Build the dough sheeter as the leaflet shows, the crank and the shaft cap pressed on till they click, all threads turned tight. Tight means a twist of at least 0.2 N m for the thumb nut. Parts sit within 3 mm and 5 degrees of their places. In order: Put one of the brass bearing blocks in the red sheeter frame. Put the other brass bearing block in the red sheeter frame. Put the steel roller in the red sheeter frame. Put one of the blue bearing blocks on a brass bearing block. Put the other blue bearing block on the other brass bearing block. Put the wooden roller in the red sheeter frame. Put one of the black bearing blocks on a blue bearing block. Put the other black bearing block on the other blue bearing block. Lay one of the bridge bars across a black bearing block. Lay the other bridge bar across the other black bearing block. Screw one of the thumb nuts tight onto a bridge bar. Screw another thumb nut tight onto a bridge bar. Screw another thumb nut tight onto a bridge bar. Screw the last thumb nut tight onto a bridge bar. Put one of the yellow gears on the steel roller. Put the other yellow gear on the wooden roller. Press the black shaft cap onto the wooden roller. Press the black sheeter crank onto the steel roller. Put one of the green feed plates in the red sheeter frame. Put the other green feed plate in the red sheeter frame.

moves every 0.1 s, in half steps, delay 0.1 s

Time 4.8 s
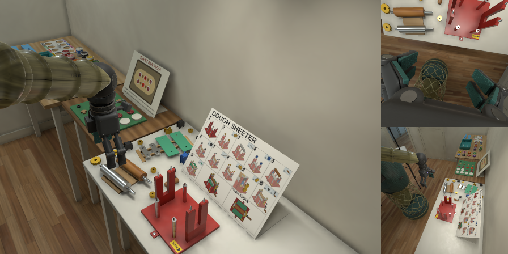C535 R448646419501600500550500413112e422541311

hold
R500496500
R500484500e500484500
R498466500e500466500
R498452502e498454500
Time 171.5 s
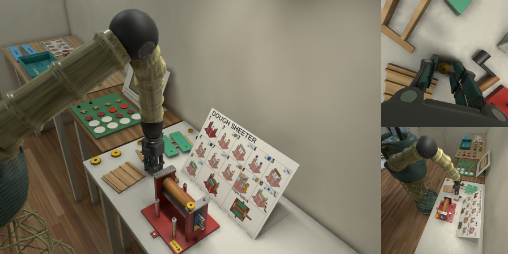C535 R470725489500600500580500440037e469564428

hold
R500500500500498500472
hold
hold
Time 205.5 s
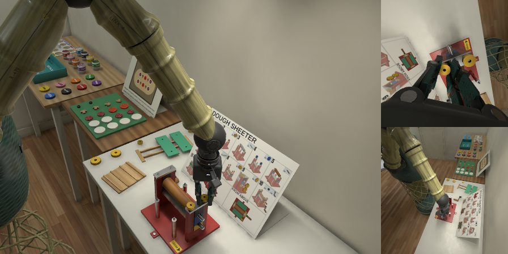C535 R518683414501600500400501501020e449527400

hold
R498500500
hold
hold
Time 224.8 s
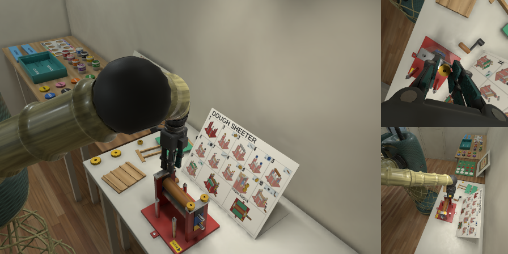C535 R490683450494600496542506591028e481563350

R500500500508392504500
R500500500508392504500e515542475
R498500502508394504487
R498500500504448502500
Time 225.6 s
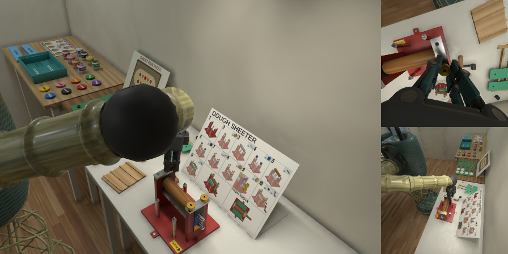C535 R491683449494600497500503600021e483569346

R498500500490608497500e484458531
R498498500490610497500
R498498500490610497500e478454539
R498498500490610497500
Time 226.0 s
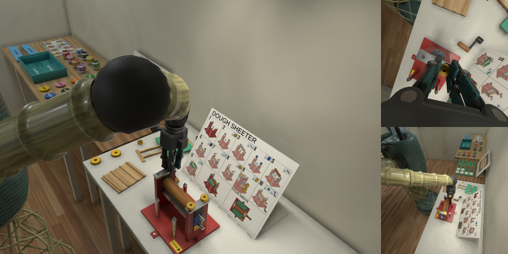C535 R491683449494600498572506569021e480560351

R498498500488612497500e474450547
R498498500488612497500
R498498500490612497500e469448554
R496498500490612495500
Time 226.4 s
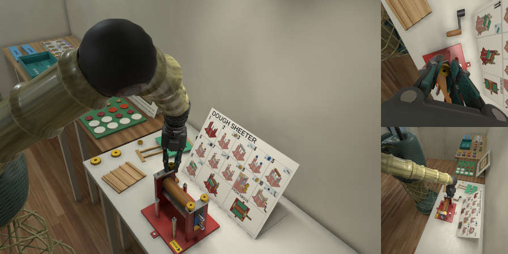C535 R491683449494600497600506493021e474550361

R496498500490612495500e463448564
R496498500490612497500
R496498500492612498500
R496498500490612495500e450454577
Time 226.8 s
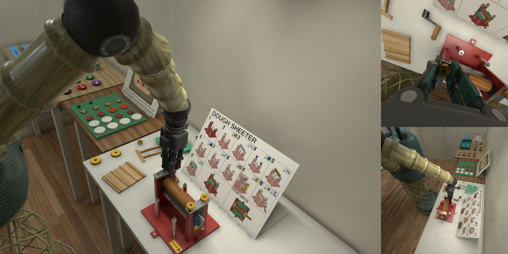C535 R491683449493600497562502421020e467539373

R496498500488612495500
R496498500490614497500
R496500500490614497500e450468583
R496500500490594497500
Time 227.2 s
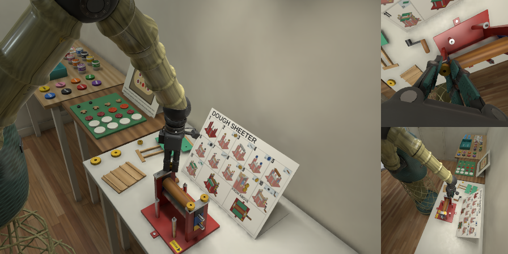C535 R491683450493600498483497402020e456530389

R498500500492552498500
hold
hold
R496498500502452504510
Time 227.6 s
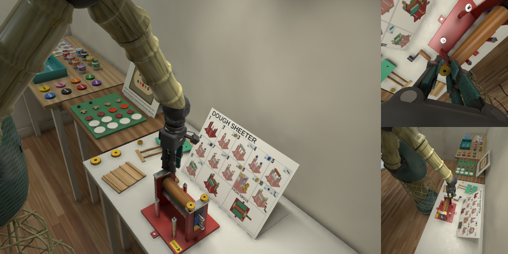C535 R491683450494600497451495413020e450527399

R496498500506406504508e544524430
R498498498508388504500
R500500498508386504500
R502500502508388504500e552542421
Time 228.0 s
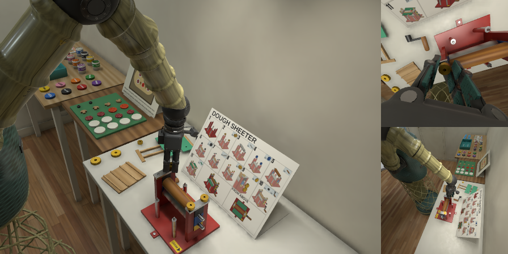C535 R490683449494600497514498401029e457531388

R500500504508388504500
R500500500508388504500e548550424
R500500498508390504500
R500498500508388504500e541552436
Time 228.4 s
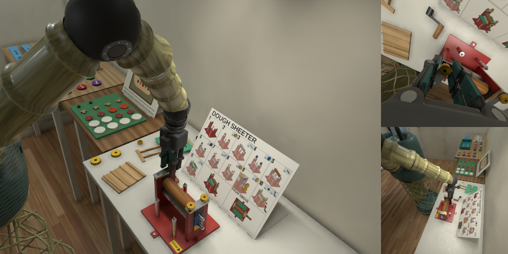C535 R490683449493600496583503444029e467540372

R498498502508388504500
R498500502508390504500e533554446
R500500500510388505500
R500500500510388505500
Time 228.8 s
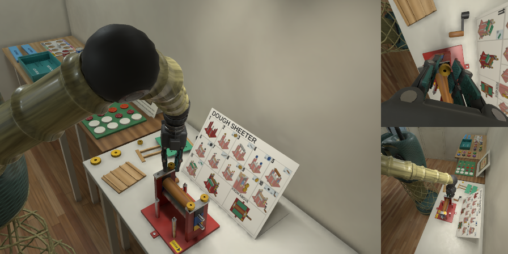C535 R490683450493600496597508523029e475551359

R500500500508388502500e524548461
R498500502508390502500
R498500500508392504500
R500500500508392504500e517542473
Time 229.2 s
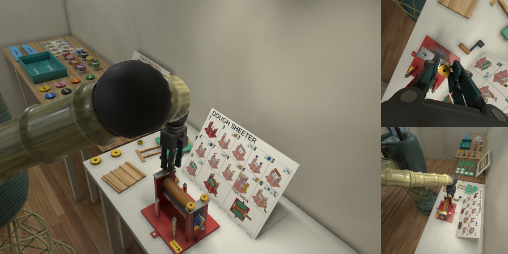C535 R490683450494600496548506587029e480562351

R500500500508394504500
R500500500508394502500e515540477
R498500502508396502487
R498500502504456502500
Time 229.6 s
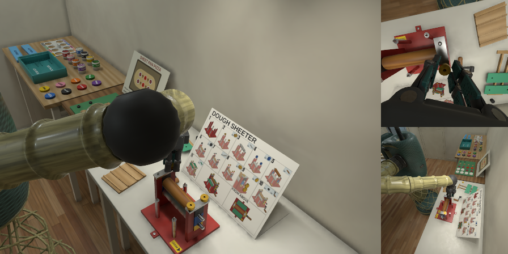C535 R490683449494600497462501593025e484572344

R500500500496542500500e496488506
R498500500492592498500
R498500500492608496500e487464521
R498500500492610496500
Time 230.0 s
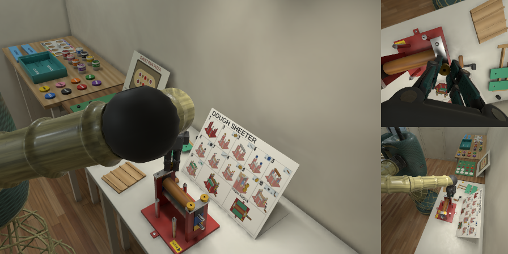C535 R491683449493600497501503600021e483569346

R498500500490608497500e484460529
R498500500488608497500
R498500500488610497500e480454539
R498500500490614495500
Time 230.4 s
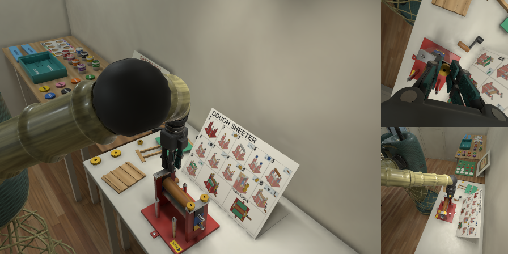C535 R491683449494600497573507568021e480561351

R498500500490614497500e476450545
R498500500490612497500
R496500500490612497500e469450552
R496500500490612497500
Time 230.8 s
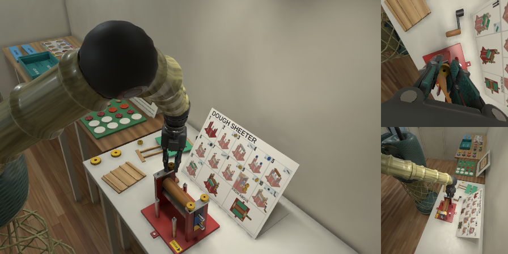C535 R491683449494600497599506491021e475550360

R496500500490612497500e463450562
R496500500490612497500
R496500500490612497500e456452572
R496500500490612495500
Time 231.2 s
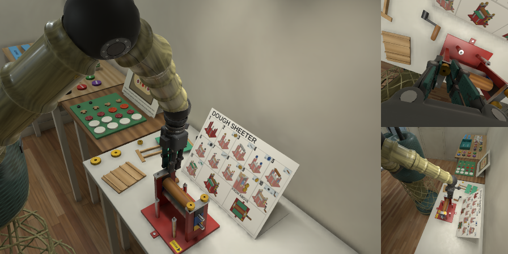C535 R491683449493600497560502420021e467540372

R496500500490612495500e452458580
R496500500490612497500
R496500500490612497500
R496500500492570498510
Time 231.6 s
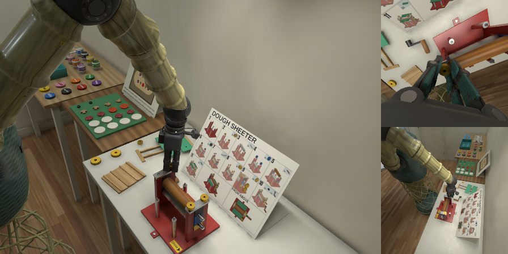C535 R491683450493600498482497402021e457531387

R496500500496484500508e506504498
R498500500502416504500
R504500496508390504500
R502500498508388504500e548538422
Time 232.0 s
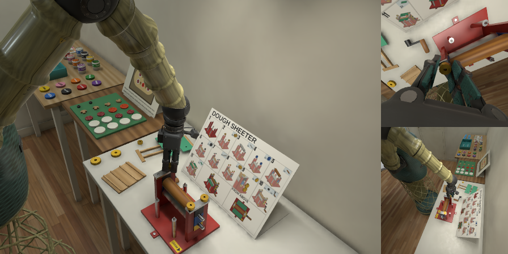C535 R490683449493600496501496400029e457531388

R498498502508386504500
R498498504508388504500
R500500500508390504500e544550432
R500500500508390502500
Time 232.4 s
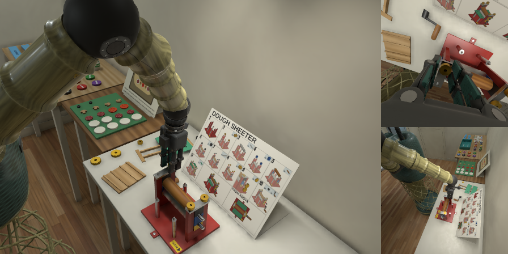C535 R490683450493600496575502434029e467540373

R500500500510388505500e537554438
R498500502508388504500e537556442
R500500500508388504500
R500500500508388504500e528552455
